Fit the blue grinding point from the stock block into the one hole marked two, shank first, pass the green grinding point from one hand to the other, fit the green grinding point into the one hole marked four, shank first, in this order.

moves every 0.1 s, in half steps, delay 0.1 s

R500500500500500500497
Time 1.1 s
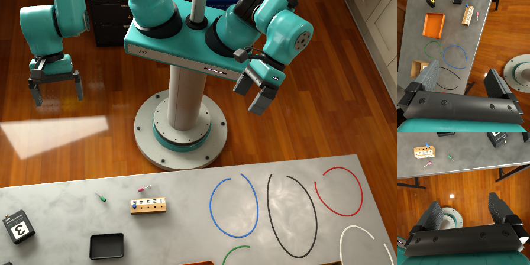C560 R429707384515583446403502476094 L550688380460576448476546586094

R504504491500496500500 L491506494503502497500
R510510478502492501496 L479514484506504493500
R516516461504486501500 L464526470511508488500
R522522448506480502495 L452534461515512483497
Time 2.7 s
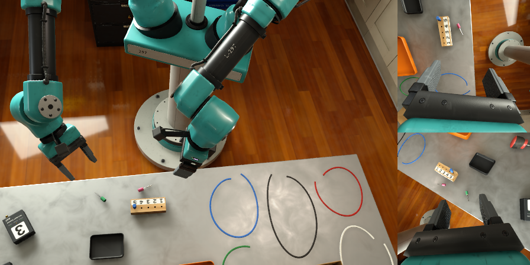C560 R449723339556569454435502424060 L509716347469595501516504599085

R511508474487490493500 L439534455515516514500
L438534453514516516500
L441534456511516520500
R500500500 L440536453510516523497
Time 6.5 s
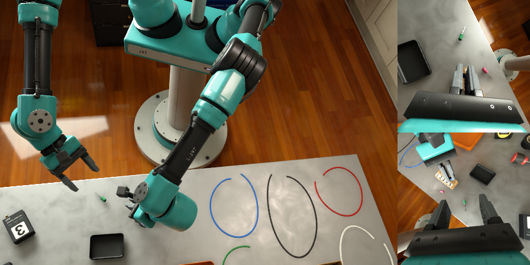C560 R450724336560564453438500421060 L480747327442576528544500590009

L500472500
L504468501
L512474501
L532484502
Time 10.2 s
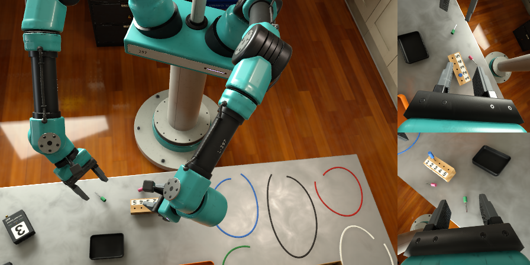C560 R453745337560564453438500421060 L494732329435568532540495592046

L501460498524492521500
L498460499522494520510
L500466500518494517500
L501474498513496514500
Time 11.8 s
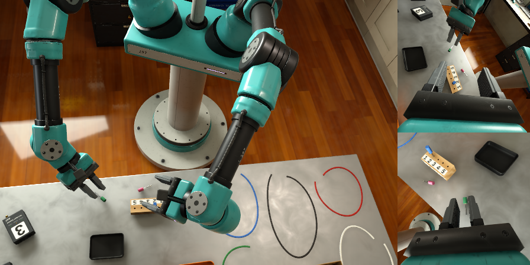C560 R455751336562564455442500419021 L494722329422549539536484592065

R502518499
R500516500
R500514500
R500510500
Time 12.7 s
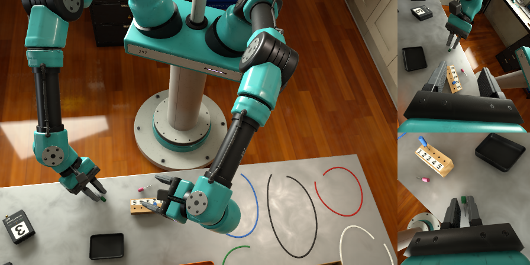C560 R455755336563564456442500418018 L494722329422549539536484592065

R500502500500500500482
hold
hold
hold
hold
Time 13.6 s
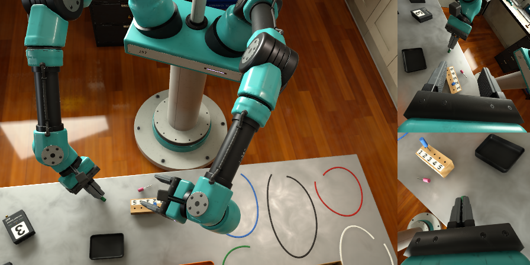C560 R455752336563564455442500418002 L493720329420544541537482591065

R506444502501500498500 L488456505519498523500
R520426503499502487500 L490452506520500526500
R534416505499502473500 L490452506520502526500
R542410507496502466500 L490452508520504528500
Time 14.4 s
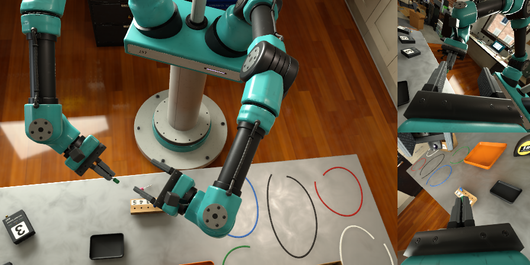C560 R469718338580538453444517419002 L488701332414500551549473583065

R542410507493498465500 L463484523
R535424507494498469500 L463492521
R526444505496498476500 L471498517
R514472502497498487500 L485500511
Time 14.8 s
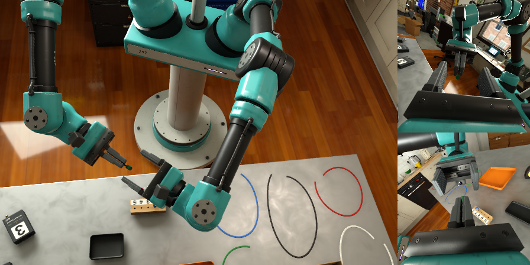C560 R476702340586517452449526418002 L480699337414496551550474582065

hold
R500500500
hold
hold
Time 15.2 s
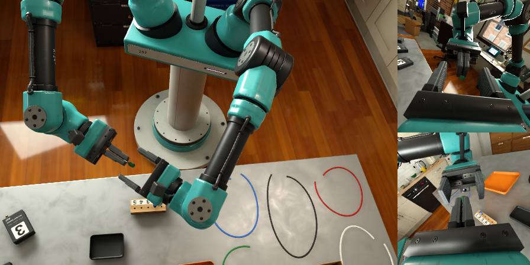C560 R477700340587515453450526417002 L480698337414496551550474582065

hold
L500504500500500500485
L502506501500500500470
L502506499
L502504499
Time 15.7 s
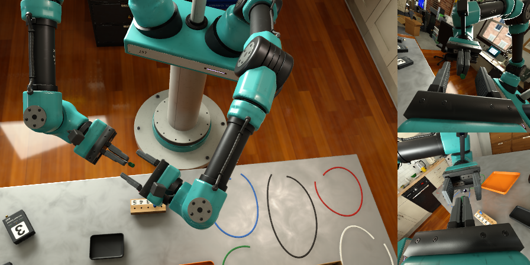C560 R477700340587516453450526417002 L480699337414496551550474582040

L500504500
hold
hold
L500500500500500500465
hold
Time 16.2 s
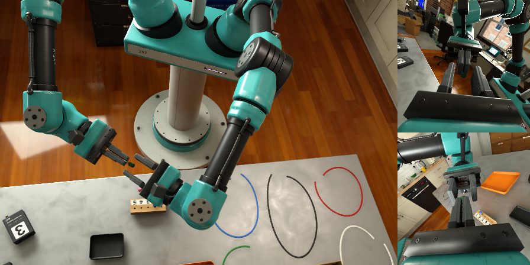C560 R477700340587516453450526417002 L480700337414496551550474582035

hold
hold
hold
hold
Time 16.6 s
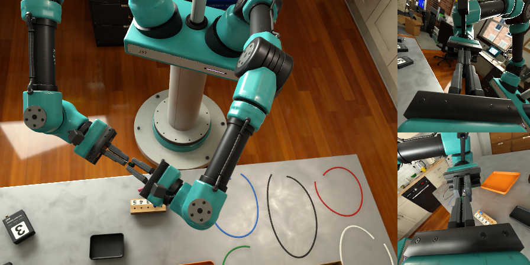C560 R477700340587516453450526417002 L480700337414496551550474582009

hold
hold
R500500500500500500524
hold
hold
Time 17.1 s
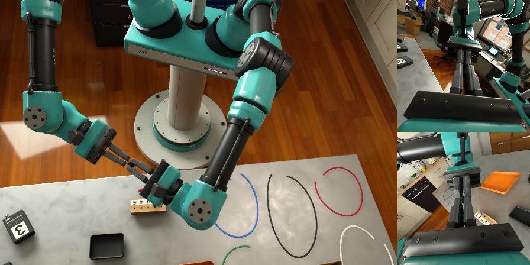C560 R477700340587516453450526417014 L480700337414496551550474582009

hold
hold
hold
R493498504 L505496497
R478496513 L510492492
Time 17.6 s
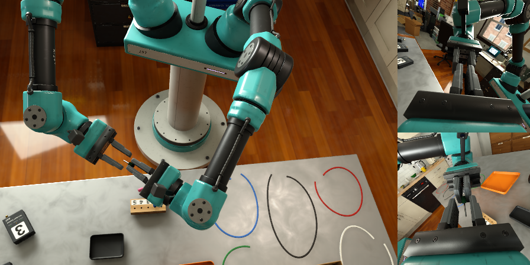C560 R477700340587516453450526417026 L480700337414496551550474582009

R461494521 L514498487497498495500
R445492529 L515512483491496487500
R436490533 L517528482485496479500
R434492532 L515540483480496474500
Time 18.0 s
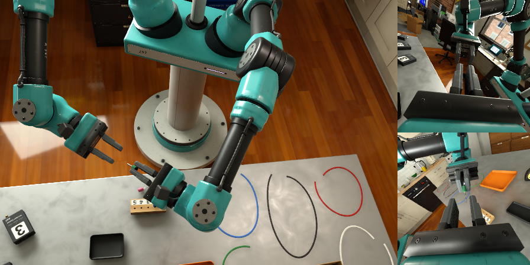C560 R467699345587515453450526417026 L483701334413504550547474584009

R441492528 L514546485476498473500
R453494523 L514546485476498473500
R469496515 L515548483476498473500
L515548483476500473500
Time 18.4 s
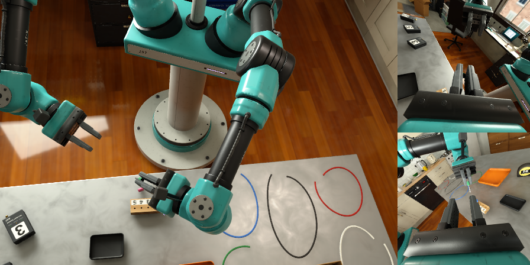C560 R456698351587516453450526417026 L487711331416529545541480589009

L516546486476502473500
L516546486476502473500
L517546484476502473500
L517546482476504473500
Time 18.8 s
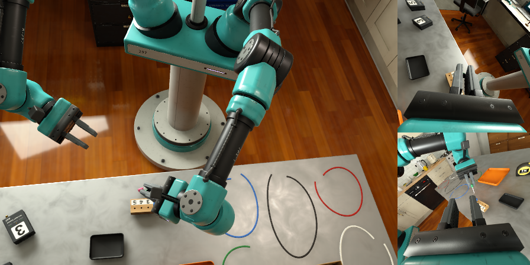C560 R455697351587516453450526417026 L490721327424552539539488591009

L517546484474506473500
L516544486476508475500
L516544488479508478500
L513548489484506483500
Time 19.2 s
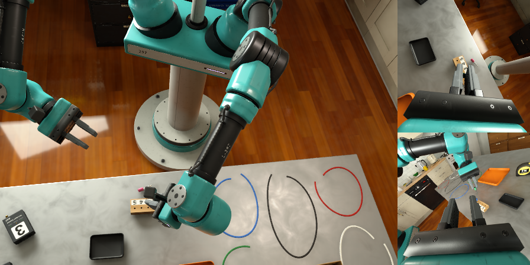C560 R455697351587516453450526417026 L494730324438572531542497591009

L508546494490504489500
L503538497
L500524500
L500510500
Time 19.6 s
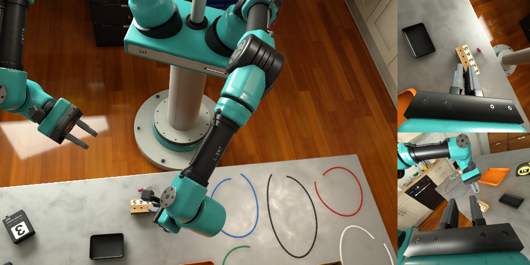C560 R455697351587516453450526417026 L496739322443577528544500590009

hold
hold
L500500500
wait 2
L485502509
L469504515
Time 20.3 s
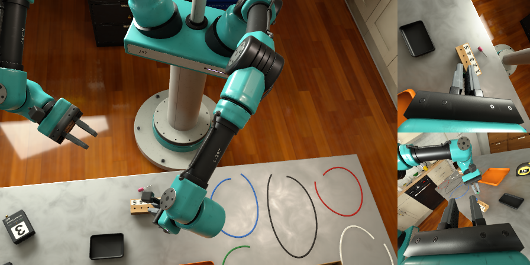C560 R455697351587516453450526417026 L496740322443577528544500590009

L462504519
L464504518
L464502518
L469504515
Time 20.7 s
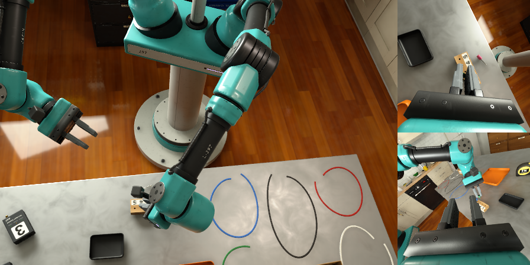C560 R455697351587516453450526417026 L488741326443577528544500590009

L481506509
L495508505
L502508501
L501508498
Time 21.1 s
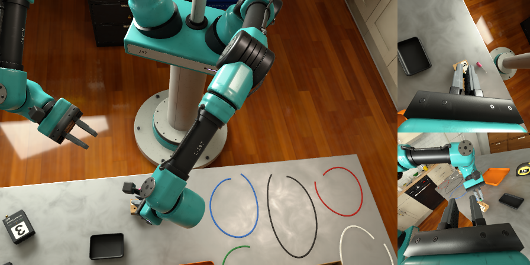C560 R455697351587516453450526417026 L484742328443577528544500590009

L501508498
L500508500
L502508501
L500508500
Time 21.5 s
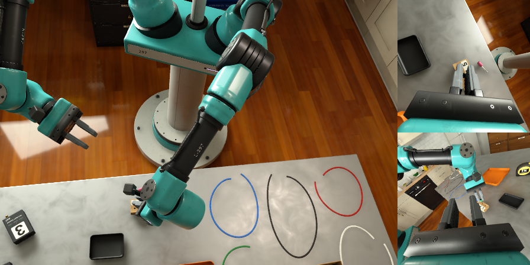C560 R455697351587516453450526417026 L484744328443577528544500590009

L500506500
hold
hold
hold
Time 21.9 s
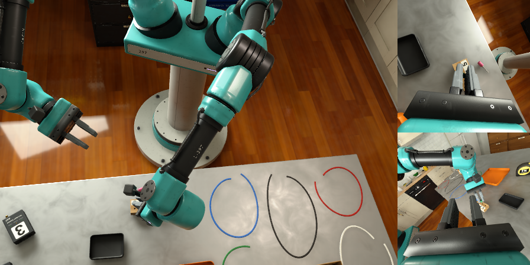C560 R455697351587516453450526417026 L485745328443577528544500590009

L500506500
L500512500
L500514500
L500510500
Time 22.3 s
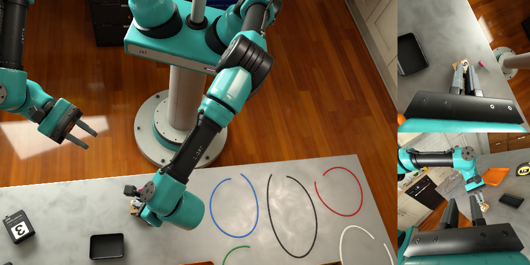C560 R455697351587516453450526417026 L485747328443577528544500590009

L500506500
hold
hold
L500502500500500500514
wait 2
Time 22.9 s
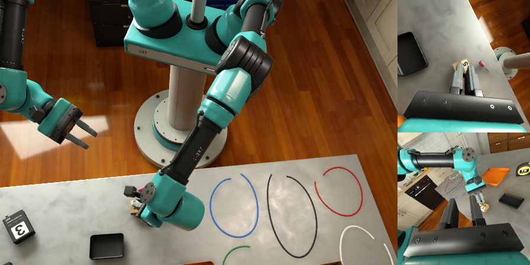C560 R455697351587516453450526417026 L485747328443577528544500590014

hold
L500494500
L500484500
L500470500
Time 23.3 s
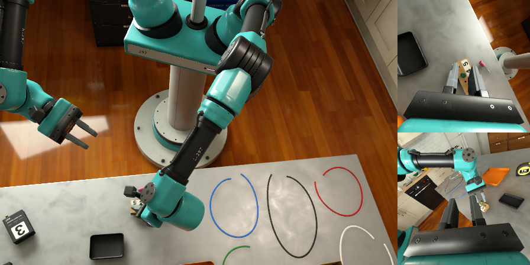C560 R455697351587516453450526417026 L485746328443577528544500590023

L501458498
L505450497498500499508
L512448495
L519446492500500500519
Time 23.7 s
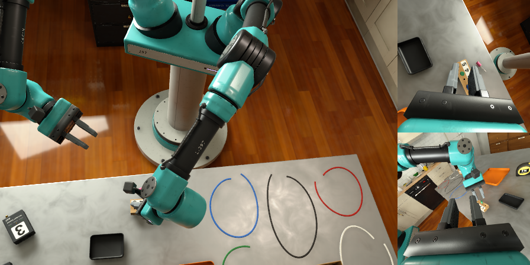C560 R455697351587516453450526417026 L485737327443578528544500590029

L524444488
L524450488500500500511
L520460489
L512474493
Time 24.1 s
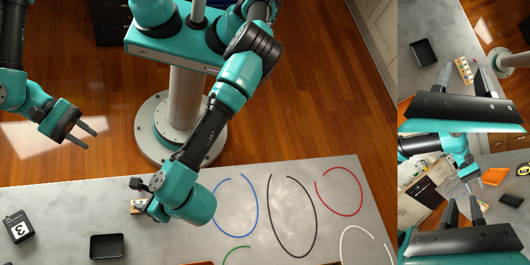C560 R455697351587516453450526417026 L490726325443578528544500590051

hold
hold
hold
L500500500
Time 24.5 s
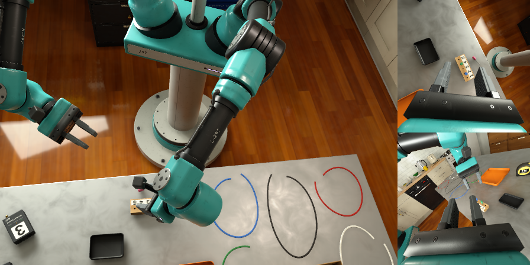C560 R455697351587516453450526417026 L491724324443578528544500590051

hold
hold
hold
hold
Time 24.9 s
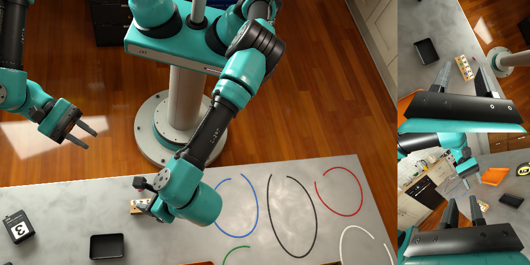C560 R455697351587516453450526417026 L491724324443578528544500590051

hold
hold
hold
hold
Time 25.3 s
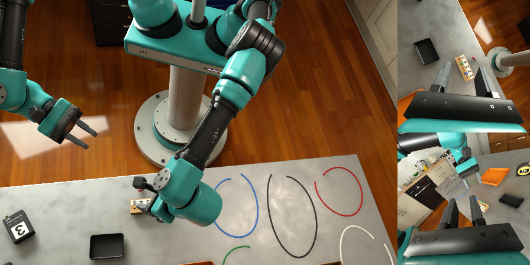C560 R455697351587516453450526417026 L491724324443578528544500590051

done
